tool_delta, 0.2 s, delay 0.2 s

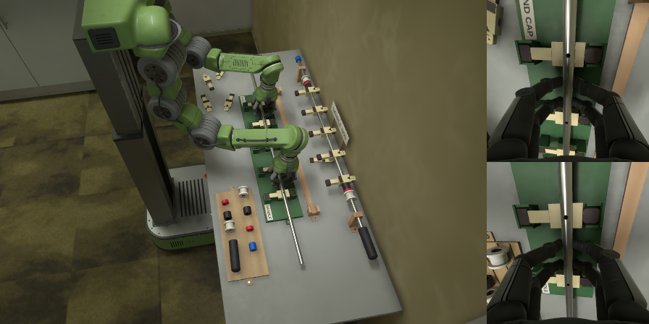R 127 1186 734, -10 99 -2, 98 10 16, 8, tips 18 -12 146, 18 12 146, -18 12 146, -18 -12 146. L 69 1185 1079, -11 99 -2, 98 11 16, 8, tips 19 12 146, 18 -13 146, -18 -13 146, -18 12 146. Base. Camera 1231, -1 82 57, 100 1 0

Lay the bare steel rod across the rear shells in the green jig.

R499499500500500500496t500499500i500500500m500500500 L500500500500500500496t500501500i500500500m500500500r500500500 B500500500
